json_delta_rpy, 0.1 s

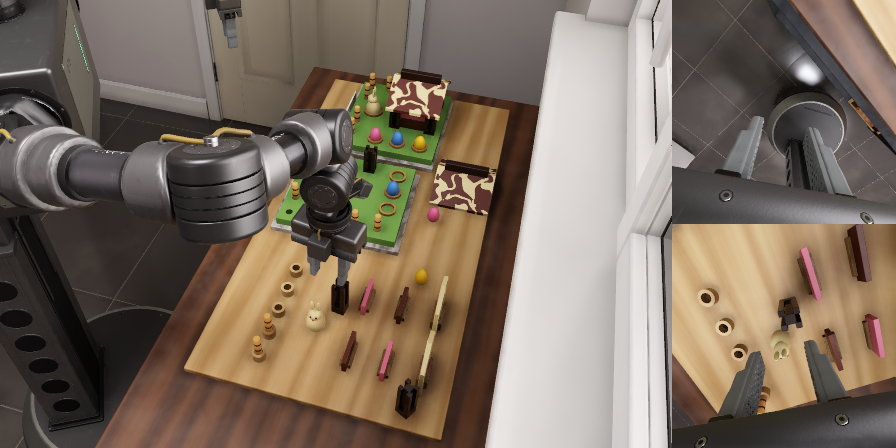R 489 -347 134, -1 0 -100, 79 -62 -1, 40. L 410 290 210, 0 0 -100, 6 -100 0, 40. Camera 339 -1046 1006, 16 67 -73, 97 -22 0

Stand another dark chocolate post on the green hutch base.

{"right": {"position": {"x": 2.8, "y": 1.6, "z": -5.9}, "rotation": {"roll": -0.1, "pitch": 0.0, "yaw": -0.6}}}
